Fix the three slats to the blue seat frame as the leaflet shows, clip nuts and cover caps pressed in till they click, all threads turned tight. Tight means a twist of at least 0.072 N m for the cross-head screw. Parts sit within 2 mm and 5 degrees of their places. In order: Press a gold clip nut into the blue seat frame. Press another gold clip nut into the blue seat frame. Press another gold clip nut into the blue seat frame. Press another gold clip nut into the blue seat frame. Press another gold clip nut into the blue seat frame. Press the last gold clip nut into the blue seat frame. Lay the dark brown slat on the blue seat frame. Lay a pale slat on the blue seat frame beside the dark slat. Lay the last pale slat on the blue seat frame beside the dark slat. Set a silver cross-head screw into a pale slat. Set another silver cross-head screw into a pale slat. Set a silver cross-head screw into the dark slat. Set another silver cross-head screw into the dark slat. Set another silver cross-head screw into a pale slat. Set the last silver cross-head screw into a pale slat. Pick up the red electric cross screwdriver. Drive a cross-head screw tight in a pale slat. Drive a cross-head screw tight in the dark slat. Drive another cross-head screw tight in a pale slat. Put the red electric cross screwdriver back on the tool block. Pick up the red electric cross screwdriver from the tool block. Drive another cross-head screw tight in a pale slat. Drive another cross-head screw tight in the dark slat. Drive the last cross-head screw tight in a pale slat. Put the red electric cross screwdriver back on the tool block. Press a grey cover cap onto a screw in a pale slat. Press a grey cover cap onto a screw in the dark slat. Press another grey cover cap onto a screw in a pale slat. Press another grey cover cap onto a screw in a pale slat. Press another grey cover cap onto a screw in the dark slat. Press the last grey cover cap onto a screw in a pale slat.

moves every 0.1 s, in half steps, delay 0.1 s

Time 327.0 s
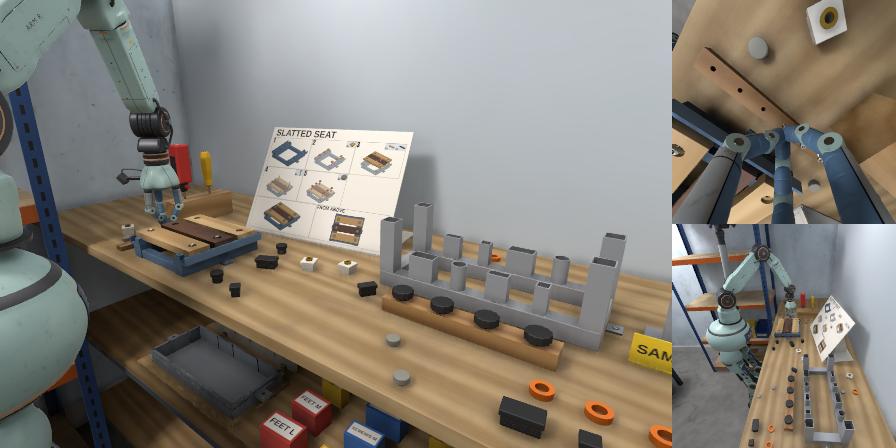C518 R386580502500600500543500590000t500495644i507503645m492503645e384447451

R509450487t500501502i497500501m503500501
hold
R503498499i496499500
Rt500502499i495499498m504499498
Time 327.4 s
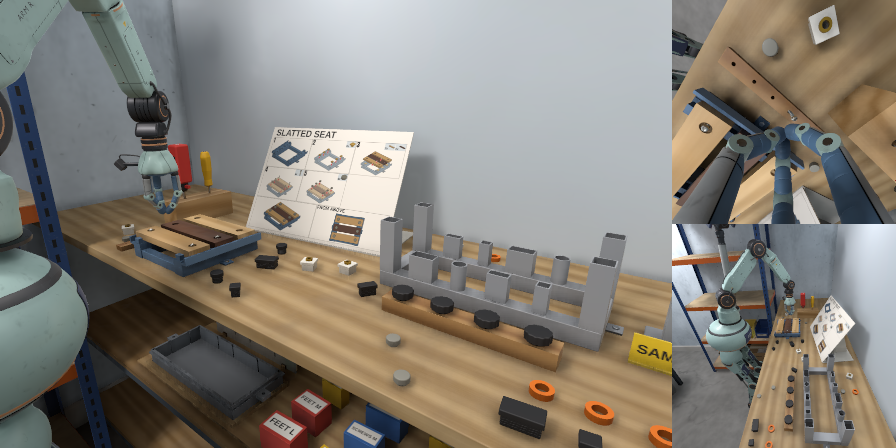C518 R387572500500600500544500590001t500494647i509504648m491504648e384441445

Rt500504498i492497496m508497496
hold
R499508506t500502499i494498497m506498497
R497520514t500497499i499500498m501500498
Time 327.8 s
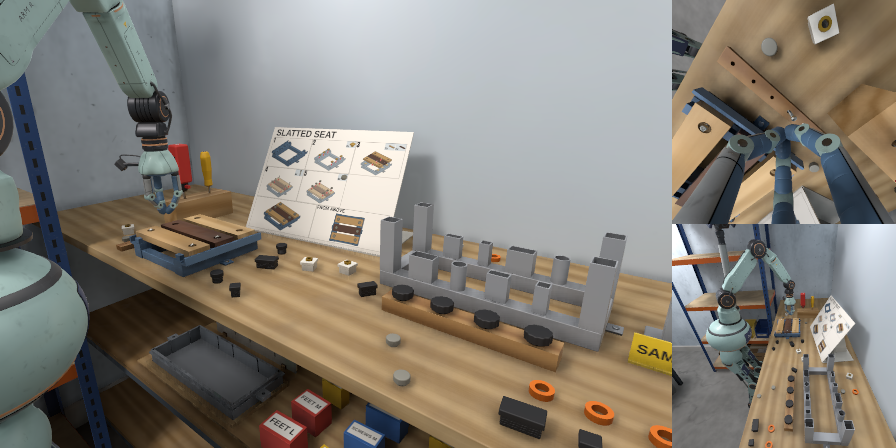C518 R387572501500600500544500590000t500495647i508504648m492504647e384441445

R498528517t500493500i503502499m498502499
R498528517t500492500i503503499m497503499
R498520513m497503500
hold
